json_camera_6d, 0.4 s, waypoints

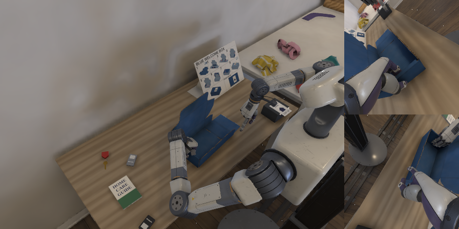R 454 22 1411, 40 40 83, -72 70 1, 0, tips 33 78 95, 27 143 97, 6 40 64, -10 37 59, -22 37 55. L 92 221 1360, -10 74 67, -77 37 -53, 3, tips 16 -34 124, 20 -53 126, 3 -52 124, -13 -50 121, -28 -51 109. Base. Camera 1169, 1 -70 -72
{"right": {"position": [0.454, 0.022, 1.411], "rotation": [0.573, 0.594, -0.564, -0.715, 0.699, 0.009], "gripper": 0.000, "thumb": [0.033, 0.078, 0.095], "index": [0.027, 0.143, 0.097], "middle": [0.006, 0.040, 0.064], "ring": [-0.010, 0.037, 0.059], "little": [-0.022, 0.037, 0.055]}, "left": {"position": [0.092, 0.221, 1.360], "rotation": [0.632, 0.567, -0.529, -0.768, 0.366, -0.525], "gripper": 0.003, "thumb": [0.016, -0.034, 0.124], "index": [0.020, -0.053, 0.126], "middle": [0.003, -0.052, 0.124], "ring": [-0.013, -0.050, 0.121], "little": [-0.028, -0.051, 0.109]}, "base": [0.000, 0.000, 0.000]}

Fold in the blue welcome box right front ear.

{"right": {"position": [0.437, 0.036, 1.471], "rotation": [0.636, 0.552, -0.540, -0.670, 0.742, -0.030], "gripper": 0.000, "thumb": [0.033, 0.078, 0.095], "index": [0.027, 0.143, 0.097], "middle": [0.006, 0.040, 0.064], "ring": [-0.010, 0.038, 0.059], "little": [-0.022, 0.037, 0.056]}, "left": {"position": [0.091, 0.231, 1.368], "rotation": [0.633, 0.560, -0.535, -0.768, 0.362, -0.529], "gripper": 0.000, "thumb": [0.019, -0.065, 0.110], "index": [0.020, -0.035, 0.118], "middle": [0.004, -0.045, 0.121], "ring": [-0.012, -0.047, 0.119], "little": [-0.027, -0.051, 0.109]}, "base": [0.000, 0.000, 0.000]}
